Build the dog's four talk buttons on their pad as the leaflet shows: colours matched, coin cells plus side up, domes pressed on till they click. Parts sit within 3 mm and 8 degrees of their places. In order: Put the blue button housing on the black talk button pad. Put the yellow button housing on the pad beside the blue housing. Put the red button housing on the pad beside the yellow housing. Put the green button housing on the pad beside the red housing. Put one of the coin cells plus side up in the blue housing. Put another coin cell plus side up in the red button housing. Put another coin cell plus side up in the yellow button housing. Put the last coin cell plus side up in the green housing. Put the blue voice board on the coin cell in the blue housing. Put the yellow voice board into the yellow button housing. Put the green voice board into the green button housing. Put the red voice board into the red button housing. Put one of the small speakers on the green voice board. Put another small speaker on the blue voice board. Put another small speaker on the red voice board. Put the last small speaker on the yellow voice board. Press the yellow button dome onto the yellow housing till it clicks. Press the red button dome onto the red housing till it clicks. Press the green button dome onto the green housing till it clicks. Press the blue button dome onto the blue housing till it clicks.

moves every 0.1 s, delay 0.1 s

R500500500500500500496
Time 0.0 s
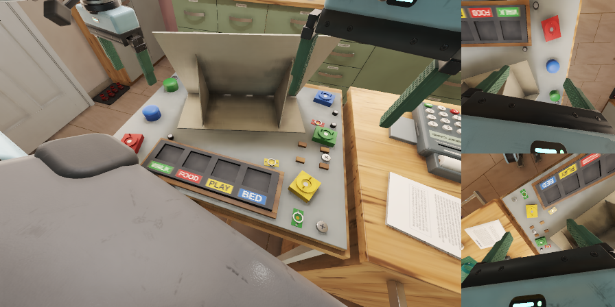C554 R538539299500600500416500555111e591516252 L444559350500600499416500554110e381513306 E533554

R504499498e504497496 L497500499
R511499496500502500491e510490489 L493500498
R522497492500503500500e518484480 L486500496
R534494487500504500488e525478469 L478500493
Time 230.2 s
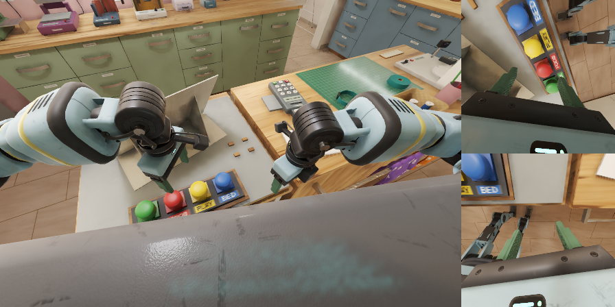C554 R540612305500600500582500557070e617561300 L462601303500600501472501404081e389558282 E491554

L475483489
L483489492
L489493495
L494496498
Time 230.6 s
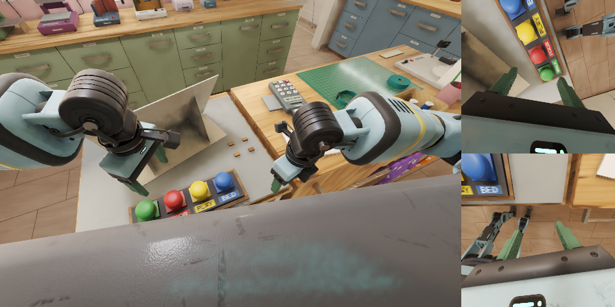C554 R540612305500600500582500557070e617561301 L454595300500600500472500404081e382555277 E491554

hold
hold
hold
hold
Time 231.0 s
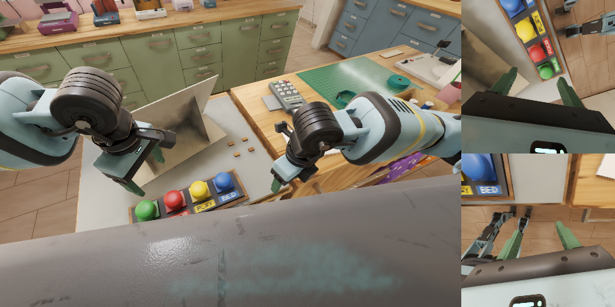C554 R540612305500600500582500557070e617561301 L454595300500600500472500404081e382554276 E491554

hold
hold
hold
hold
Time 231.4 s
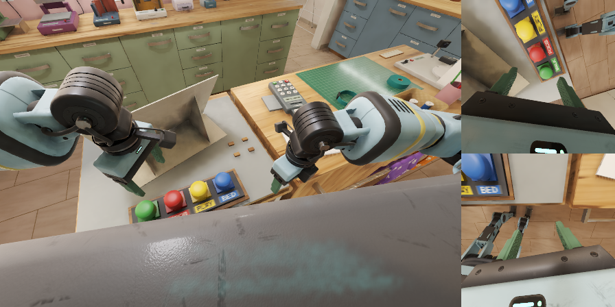C554 R540612305500600500582500557070e617561301 L454595300500600500472500404081e382554276 E491554

hold
hold
hold
hold
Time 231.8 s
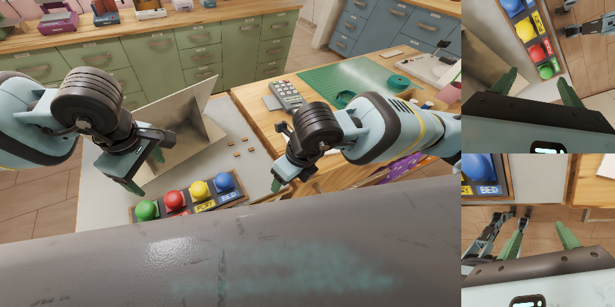C554 R540612305500600500582500557070e617561301 L454595300500600500472500404081e382554276 E491554

done
